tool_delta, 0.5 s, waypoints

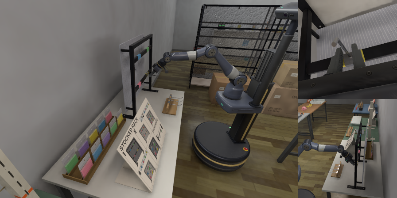R 24 516 1229, -60 78 16, -26 0 -97, 21. Base. Camera 749, 1 53 85, 100 -1 0

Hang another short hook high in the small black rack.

R506500476500500500506 B500500500
